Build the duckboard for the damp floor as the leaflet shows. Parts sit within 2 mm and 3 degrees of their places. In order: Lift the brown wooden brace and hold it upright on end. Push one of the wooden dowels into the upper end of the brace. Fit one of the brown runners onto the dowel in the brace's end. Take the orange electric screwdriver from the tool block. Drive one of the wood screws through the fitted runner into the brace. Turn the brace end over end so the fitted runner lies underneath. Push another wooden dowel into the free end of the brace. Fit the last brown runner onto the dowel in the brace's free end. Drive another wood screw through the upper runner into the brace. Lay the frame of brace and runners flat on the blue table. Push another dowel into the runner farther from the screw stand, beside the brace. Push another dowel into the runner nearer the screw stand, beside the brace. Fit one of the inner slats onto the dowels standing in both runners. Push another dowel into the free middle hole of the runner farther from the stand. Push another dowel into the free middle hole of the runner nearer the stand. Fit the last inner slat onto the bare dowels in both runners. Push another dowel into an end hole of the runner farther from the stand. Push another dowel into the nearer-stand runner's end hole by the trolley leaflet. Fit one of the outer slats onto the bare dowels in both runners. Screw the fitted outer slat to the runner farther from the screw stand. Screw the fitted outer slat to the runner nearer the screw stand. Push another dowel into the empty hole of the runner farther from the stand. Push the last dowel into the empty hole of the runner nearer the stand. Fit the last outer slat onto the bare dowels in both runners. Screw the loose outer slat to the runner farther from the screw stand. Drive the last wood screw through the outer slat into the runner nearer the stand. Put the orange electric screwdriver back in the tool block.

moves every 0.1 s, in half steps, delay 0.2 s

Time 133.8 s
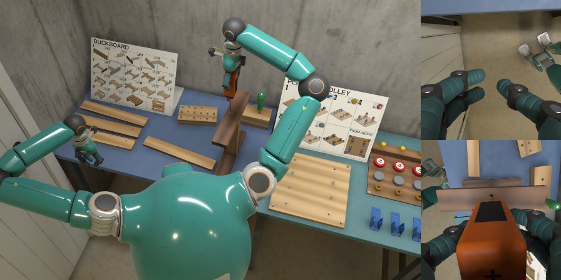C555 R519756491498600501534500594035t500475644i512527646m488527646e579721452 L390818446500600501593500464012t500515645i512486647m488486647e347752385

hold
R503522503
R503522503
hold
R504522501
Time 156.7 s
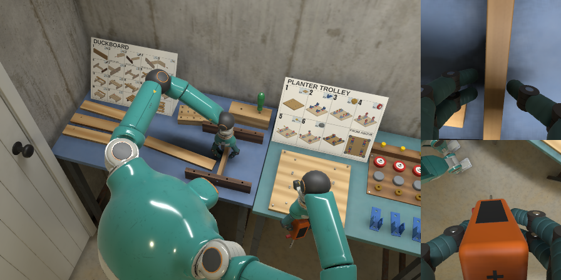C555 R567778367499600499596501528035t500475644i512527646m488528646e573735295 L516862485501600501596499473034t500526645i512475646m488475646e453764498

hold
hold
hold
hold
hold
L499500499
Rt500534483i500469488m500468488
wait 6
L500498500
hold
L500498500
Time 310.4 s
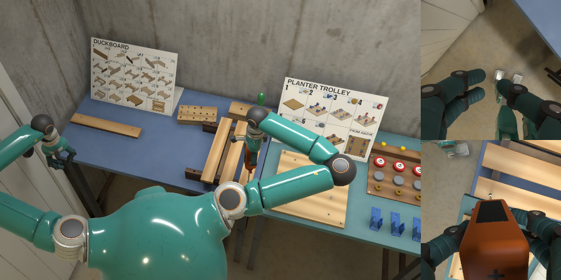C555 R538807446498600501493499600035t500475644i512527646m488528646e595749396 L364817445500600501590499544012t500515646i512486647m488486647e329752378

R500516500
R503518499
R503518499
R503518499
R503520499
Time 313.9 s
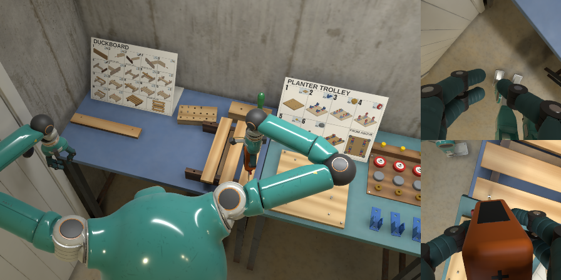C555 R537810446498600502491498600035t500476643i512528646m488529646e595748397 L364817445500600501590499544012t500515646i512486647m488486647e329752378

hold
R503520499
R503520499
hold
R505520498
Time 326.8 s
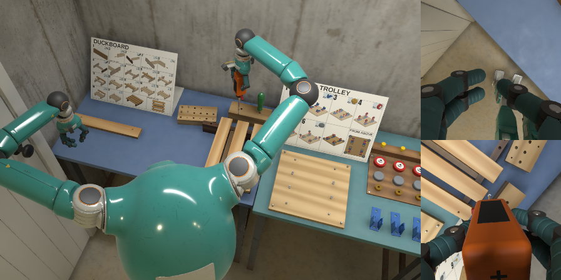C555 R536794521497600503456496590035t500476643i512528647m488528646e583742458 L371817470500600501589499545012t500515646i512486647m488486647e337752403

R579500452500472500500
R555510467500480500500
R530518483498490499500
R510514495
hold
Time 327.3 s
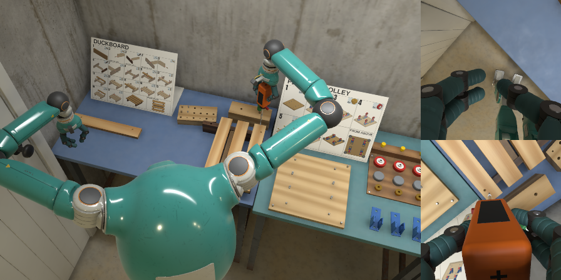C555 R556796509497600502436497577035t500476643i512528647m488528646e594744444 L372817470500600501589499545012t500515646i512486647m488486647e337752403

hold
hold
hold
hold
R497496501
hold
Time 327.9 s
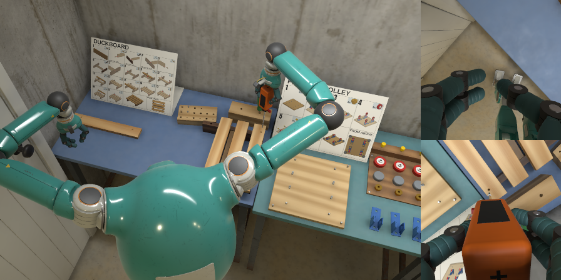C555 R556796509497600501436497577035t500476643i512528647m488528646e594744444 L371817470500600501589499545012t500515646i512486647m488486647e337752403

R500496500
hold
hold
R498510495
R495520490502500501500
R497524490
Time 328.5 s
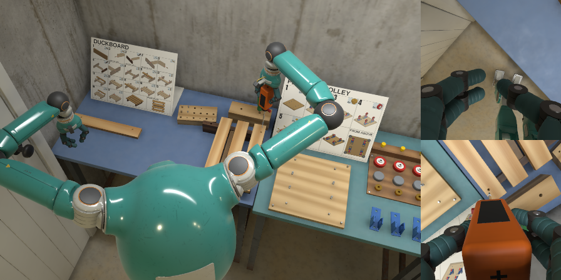C555 R556798509497600501436497577035t500476643i512528647m488528646e594744444 L371817470500600501589499545012t500515646i512486647m488486647e337752403

R499520496
R500518500
R500518500
R500520500
R500520500
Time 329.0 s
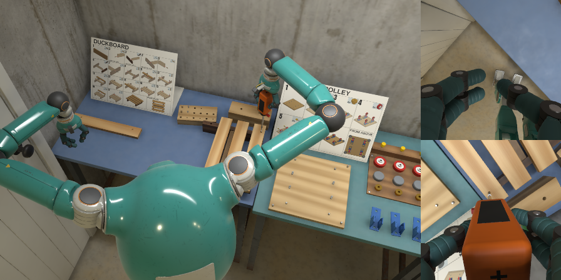C555 R556804508497600502436497576035t500476643i512528647m488528646e595745442 L371817470500600501589499545012t500515646i512486647m488486647e337752403

R498518499
R499514497
R500506500
hold
Ri500469489
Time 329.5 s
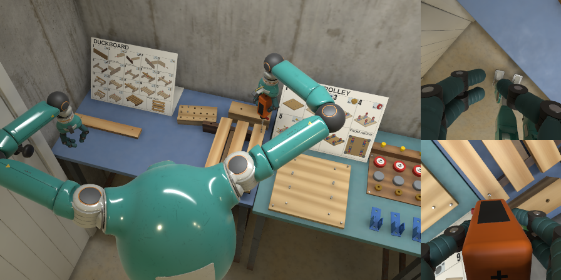C555 R556807508497600502436496576035t500476643i512528647m488528646e595746442 L371817470500600501589499545012t500515646i512486647m488486647e337752403

hold
hold
R501504498
R500510500
R500516500
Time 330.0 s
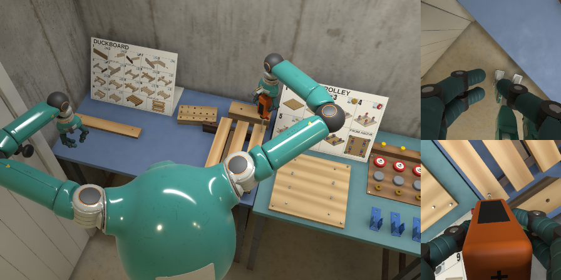C555 R556807508497600502435496576035t500476643i512528647m488528646e595746443 L371817470500600501589499545012t500515646i512486647m488486647e337752403

R500518500
R503522499
hold
R504524499t500533484i500468488m500468488
hold
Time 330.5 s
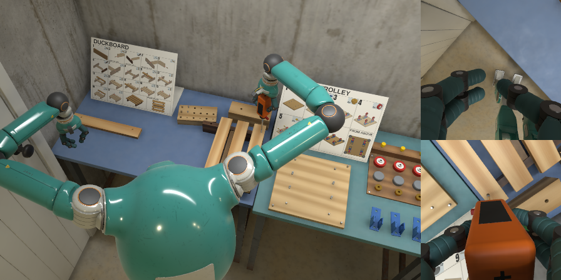C555 R555807508497600503435496576035t500477643i512529647m488529646e595746443 L371817469500600501589499545012t500515646i512486647m488486647e337752403

hold
R503524499
hold
R505524498
hold
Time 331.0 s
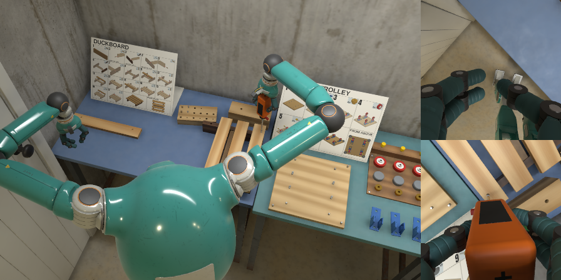C555 R555808508497600503435496576035t500477643i512529647m488529646e595746443 L371817469500600501589499545012t500515646i512486647m488486647e337752403

R504524499
hold
R504524499
hold
R505524498
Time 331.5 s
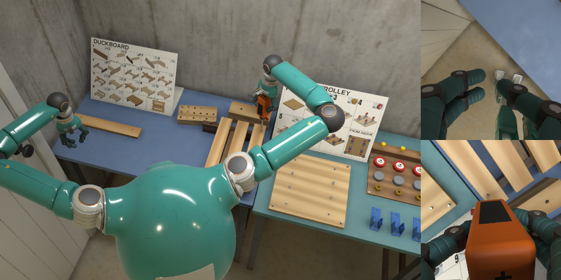C555 R555808508497600503435496576035t500477643i512528647m488529646e595746443 L371817469500600501589499545012t500515646i512486647m488486647e337752403

hold
R504524499
R504524499
R504526499
hold
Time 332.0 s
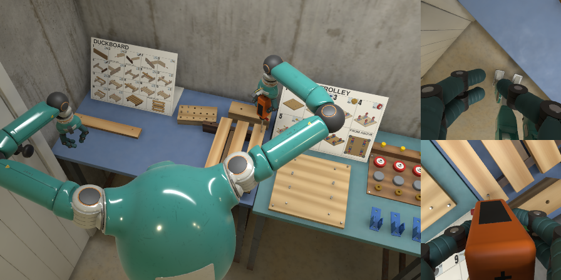C555 R555809508497600503435496576035t500477643i512528647m488529646e595746443 L371817469500600501589499545012t500515646i512486647m488486647e337752403

hold
hold
R504526499
hold
hold
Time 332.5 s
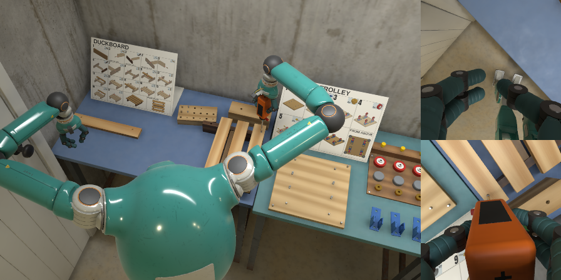C555 R555809508497600503435496576035t500477643i512528647m488529646e595746443 L371817469500600501589499545012t500515646i512486647m488486647e337752403

R504526499
hold
hold
R504526499
hold
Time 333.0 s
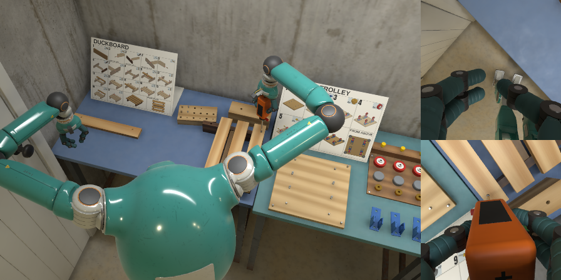C555 R555810508497600503435496576035t500477643i512528647m488529646e595747443 L371817469500600501589499545012t500515646i512486647m488486647e337752403

R503526497
hold
R504526499
hold
hold
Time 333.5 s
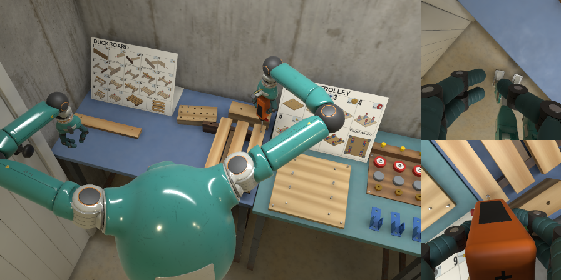C555 R555810508497600503435496576035t500477643i512528647m488529646e595747443 L371817469500600501589499545012t500515646i512486647m488486647e337752403

R504526499
hold
R505526498
hold
R504526499
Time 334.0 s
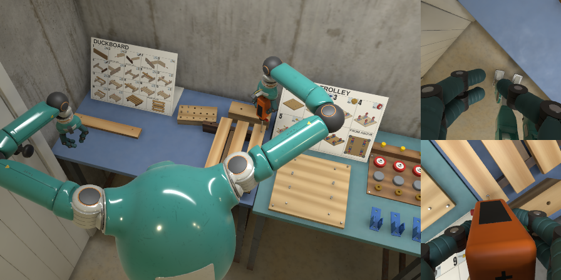C555 R555811508497600503435496575035t500477643i512528647m488529646e595747443 L371817469500600501589499545012t500515646i512486647m488486647e337752403

R504526499
hold
R504526499
hold
R504526499
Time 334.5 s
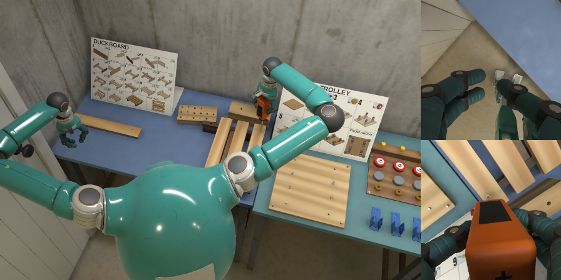C555 R555811508497600503434496575035t500477643i512528647m488529646e595747443 L371817469500600501589499545012t500515646i512486647m488486647e337752403

hold
R504526499
hold
R505526498
hold
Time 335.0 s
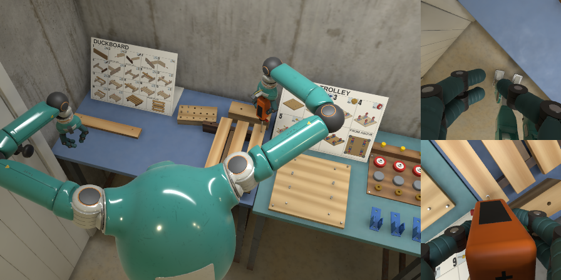C555 R555811508497600503434496575035t500477643i512528647m488529646e595747443 L371817469500600501589499545012t500515646i512486647m488486647e337752403

R504528499
hold
hold
hold
hold
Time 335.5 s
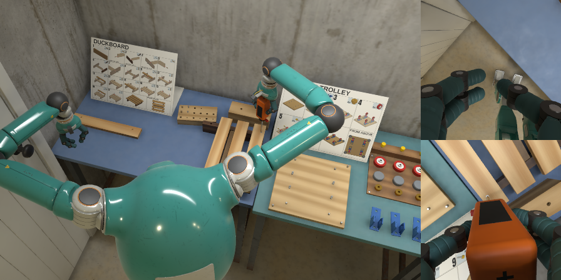C555 R555811508497600503434496575035t500477643i512529647m488530646e595747443 L371817469500600501589499545012t500515646i512486647m488486647e337752403

R507524498
R507506498
R504484501
R492456505498502499500
R472432511498496499500
R442448519497488497500
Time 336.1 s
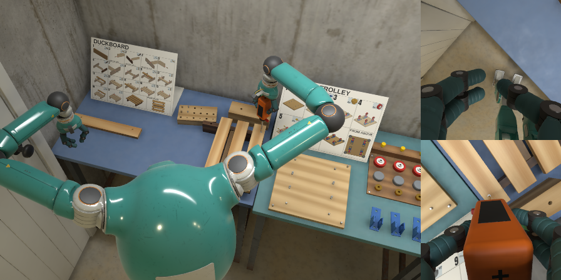C555 R554805509497600502434497575035t500476643i512528647m488529646e595746444 L372817470500600502589499545012t500515646i512486647m488486647e337752403

R421474529497480497500
R426492528497482497500
R448494521497488497500
R476498508
R493500502500498500500
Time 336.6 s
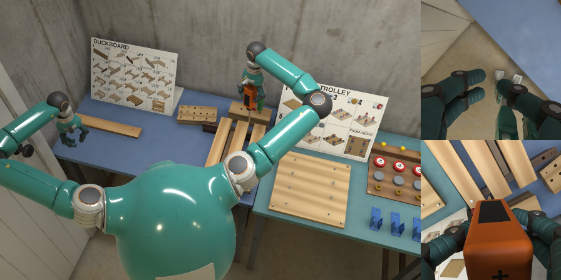C555 R539799514500600499425501566035t500476643i512528647m488529646e585745457 L371817470500600501589499545012t500515646i512486647m488486647e337752403

hold
hold
hold
hold
R500502500
hold
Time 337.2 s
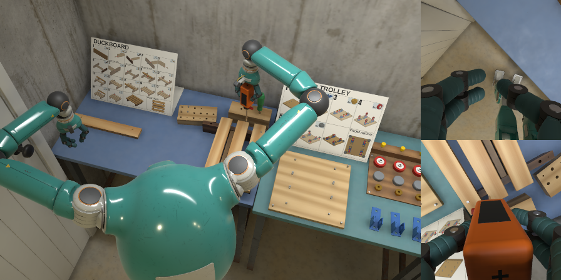C555 R538799515500600499425501566035t500476643i512528647m488529646e585745458 L371817470500600501589499545012t500515646i512486647m488486647e337752403

R500502500
hold
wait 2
B499500498
B498499492
B497498482
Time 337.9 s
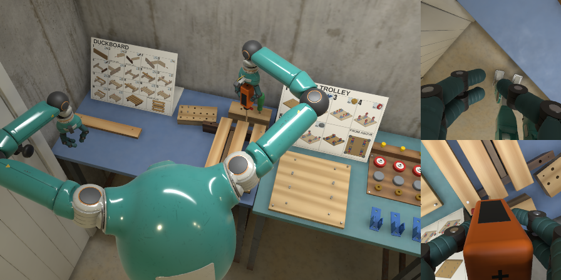C555 R538800515500600499425501566035t500476643i512528647m488529646e585745457 L372817470500600501589499545012t500515646i512486647m488486647e337752403

Rt500534483m500469489 B495497472
B493496463
B492495455
B490494448
B489493441
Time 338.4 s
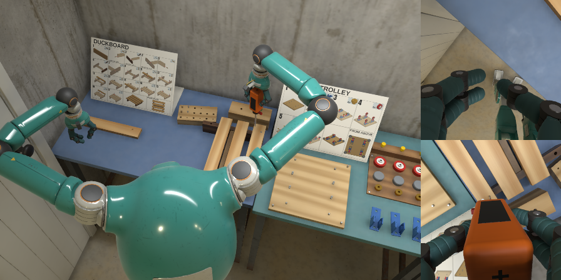C555 R554800504500600499433501574035t500476643i512528647m488529647e594745442 L384817478500600501594499534012t500515646i512486647m488486647e342752415

B488493434
B487493429
B485492424
B485491421
B484491418
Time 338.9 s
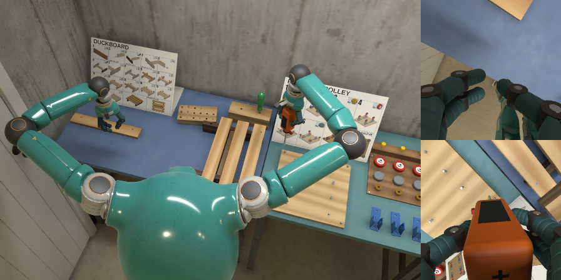C555 R582800477499600499451501587035t500476643i512528647m488529647e609745403 L410817490500600501599499513012t500515646i512486647m488486647e358752440

B484492418
B484492418
B485492419
B485492421
B486492424
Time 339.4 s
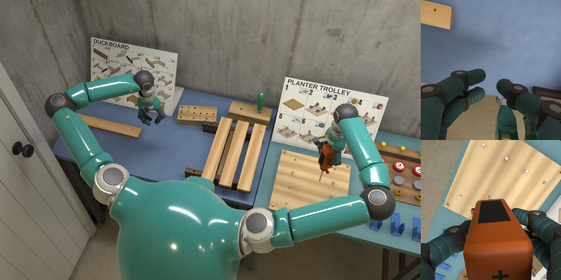C555 R612800427499600499482501598035t500476643i512528647m488529647e613745353 L454817495501600501598499480012t500515646i512486647m488486647e386752464

B487492429
B488493435
B489494442
R498498501 B490494449
B492495457
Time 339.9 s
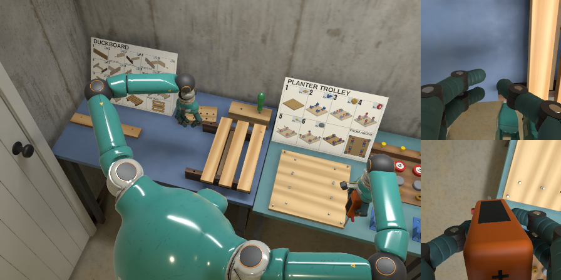C555 R623800383499600500508500600035t500476643i512528647m488529647e605745312 L488817490501600501589500455012t500515646i512486647m488486647e413752477

B494496465
B495497474
B497498484
B499499493
hold
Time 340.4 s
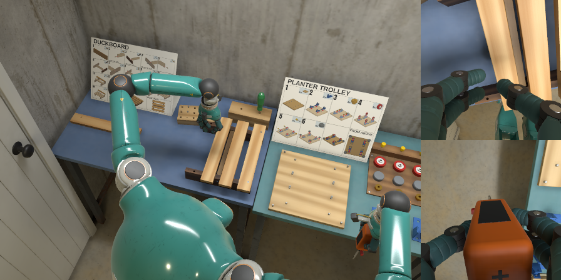C555 R624800362499600500519501598035t500476643i512528647m488529647e598745293 L502817484501600501583500445012t500515646i512486647m488486647e427752481

hold
hold
hold
L487498519502482499500
L474506543502460499500
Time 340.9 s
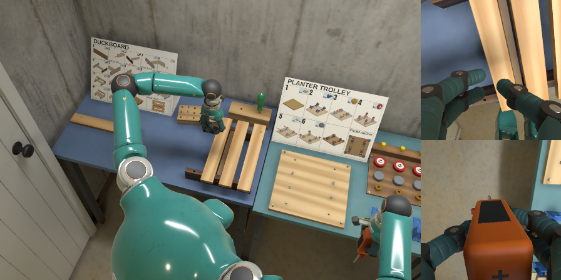C555 R624800362499600499520501598035t500476643i512528647m488529647e598745293 L503817484501600501583499445012t500515646i512486647m488486647e427752481

L464520562499444498500
L457530570499436498500
L454532576500432500500
L454532576500430500500
L455530574500432500500
